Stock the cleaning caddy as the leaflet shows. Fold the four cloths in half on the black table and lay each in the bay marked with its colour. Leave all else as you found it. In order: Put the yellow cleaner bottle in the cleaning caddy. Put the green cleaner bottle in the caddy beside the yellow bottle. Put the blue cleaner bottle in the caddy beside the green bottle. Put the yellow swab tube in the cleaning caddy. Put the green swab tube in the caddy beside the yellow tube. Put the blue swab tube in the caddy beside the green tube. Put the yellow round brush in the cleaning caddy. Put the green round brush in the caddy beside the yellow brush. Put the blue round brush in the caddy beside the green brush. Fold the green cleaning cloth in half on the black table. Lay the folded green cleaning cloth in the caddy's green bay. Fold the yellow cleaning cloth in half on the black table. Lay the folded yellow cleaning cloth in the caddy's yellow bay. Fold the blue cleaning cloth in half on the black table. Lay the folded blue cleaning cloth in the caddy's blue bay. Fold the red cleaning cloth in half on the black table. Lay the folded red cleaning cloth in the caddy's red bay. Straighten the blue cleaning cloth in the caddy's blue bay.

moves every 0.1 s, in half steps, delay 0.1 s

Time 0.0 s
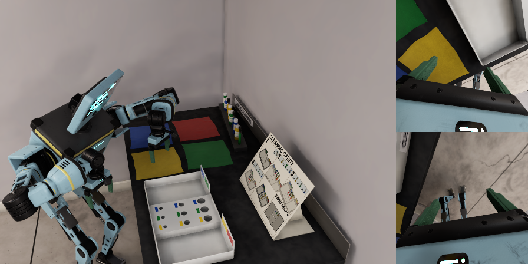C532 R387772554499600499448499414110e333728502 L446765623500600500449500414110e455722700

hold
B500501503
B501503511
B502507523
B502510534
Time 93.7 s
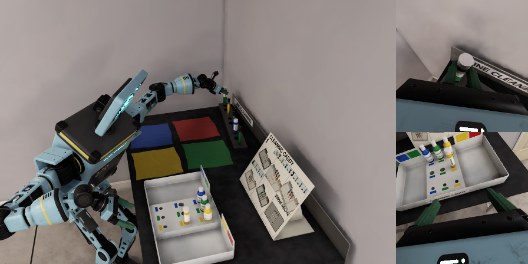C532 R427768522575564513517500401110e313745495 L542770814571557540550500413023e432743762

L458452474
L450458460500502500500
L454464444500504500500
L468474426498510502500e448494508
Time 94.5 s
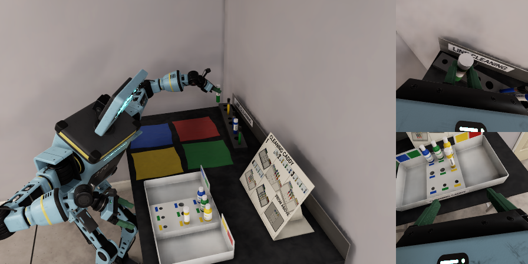C532 R427767522576564513517500401110e313745495 L529757790575557534541500409023e412740766

L497496394498520500500e490504502
L497496394498520502500e498498500
L495496394500518502500e502500500
L495496394500518500500e506502500
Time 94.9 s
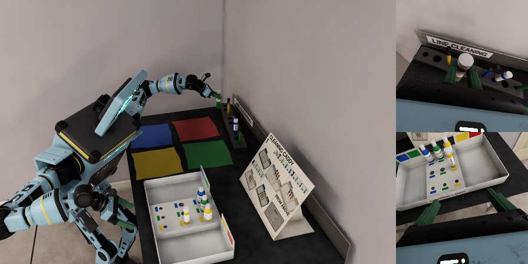C532 R427768522575564513517500401110e313745495 L528756764579558521526500404023e410740766

L495496394500520500500e514500498
L495496396500518500500e518502498
L495494396498518500500e526502496
L495494394498518500500e530504496
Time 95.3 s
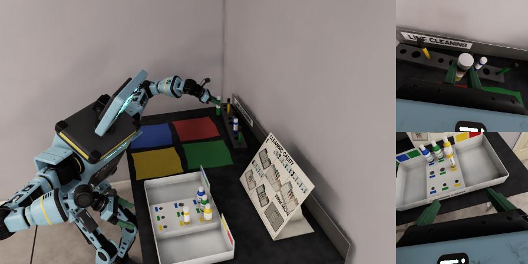C532 R427768522575564513517500401110e313745495 L527755740581557511513500401023e413741766

L493496396500518500500
L493494396500518500500
L495496394500520500500
L495496396500520500500
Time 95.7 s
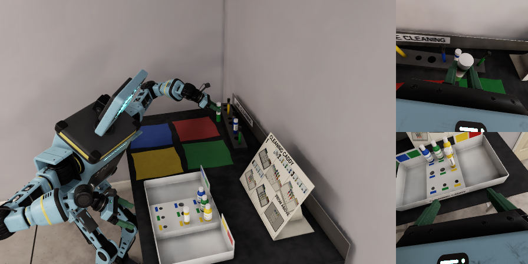C532 R427768522575564513517500401110e313745495 L526754717582557499499500400023e420741765

L493496396500518500500
L493496396500518500500
L493494396500518500500
L493494396500518500500
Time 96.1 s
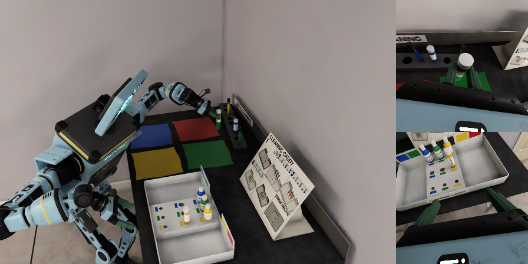C532 R427768522575564513517500401110e313745495 L525753694581557488485500401023e433742761

L493494394500518500500
L491496394500518500500
L489496396500518500500
L481496400500518500500e564508452
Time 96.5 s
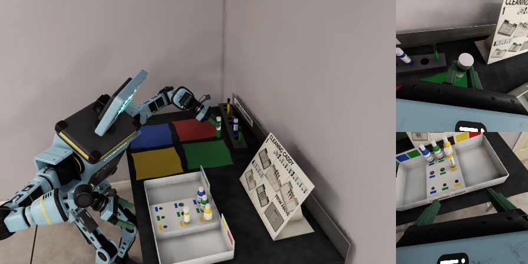C532 R427768522575564513517500401110e313745495 L523752671578558477472500404023e449745753

L471498402498518500500e556502452
L459500406498520500500e548500452
L449500408500520500500
L445500412500518500500
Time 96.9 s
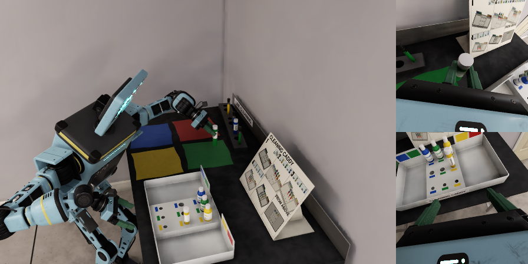C532 R427768522575564513517500401110e313745495 L516751650574558466458499409023e462746742

L445502410500518500500
L445502410500520500500
L445502410500520500500
L445500410500518500500e540492426
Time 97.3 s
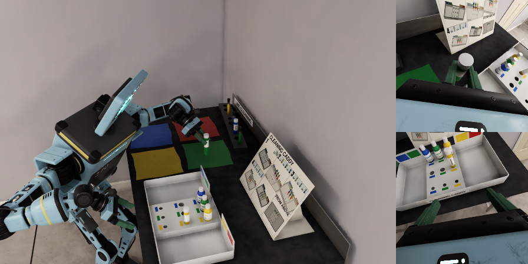C532 R427768522575564513517500401110e313745495 L504752630569558455446500416023e473747728

L450500416500516500500e536494426
L468502450500512500500e518496454
L490502484
hold
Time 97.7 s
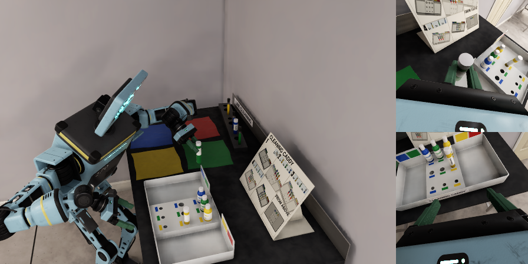C532 R427768522576564513517500401110e313745495 L495752615564557449438500422023e480746714

hold
hold
hold
L476500462500506500500
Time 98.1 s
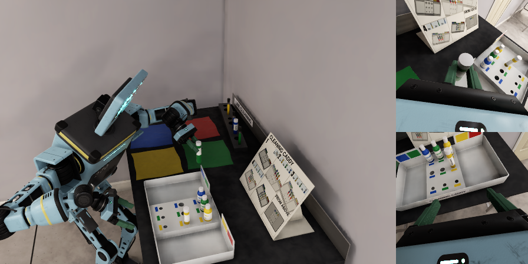C532 R427768522575564513517500401110e313745495 L495752616564557449437500422023e480746714

L452502424500514500500
L443502406500518500500
L443500408500520500500
L443500412500520500500
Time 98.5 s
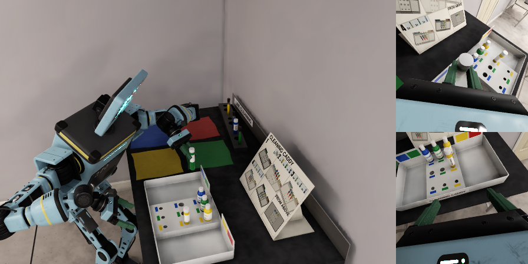C532 R427768522575564513517500401110e313745495 L486752600558558442430500429023e484746701

L443500412498520500500
L443502410498518500500
L445504412500518500500
L458508416500516500500
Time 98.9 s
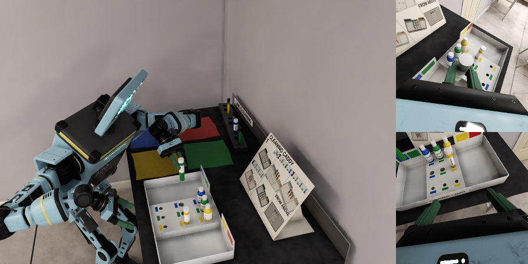C532 R427768522575564513517500401110e313745495 L473752580549557435420500440023e486745681

L476516420500514500500
L500528426
L520540432498504500500
L532546438
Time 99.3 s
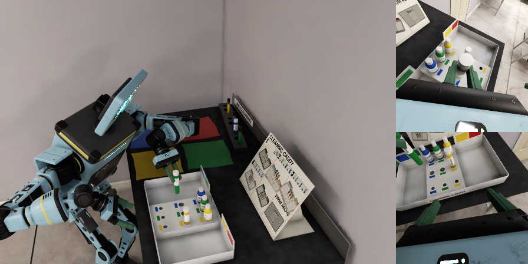C532 R427768522575564513517500401110e313745495 L470757563544558431416500446023e484746666

L536548446
L530544458500500500500
L522538470
L514528482
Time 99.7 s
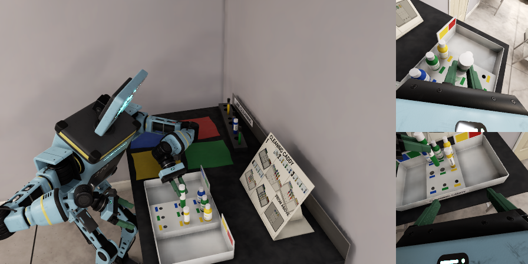C532 R427768522575564513517500401110e313745495 L477767551543558430415500447023e482752660

L506516490
L502508496
hold
hold
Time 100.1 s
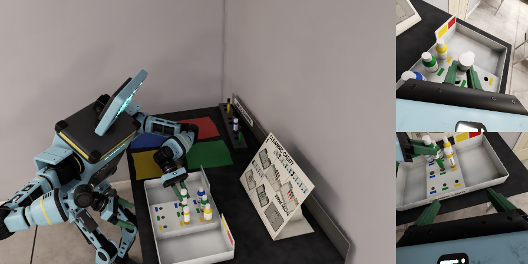C532 R427768522575564513517500401110e313745495 L478770549543557430415500447023e482754659

hold
L500502502
L498506504
L494512506
L494514506
L496512504
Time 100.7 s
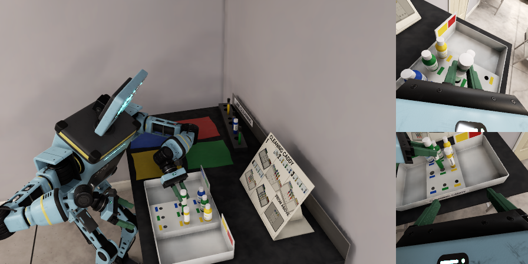C532 R427768522575564513517500401110e313745495 L477772550543557430415499447023e482755659

L498510502
hold
hold
hold
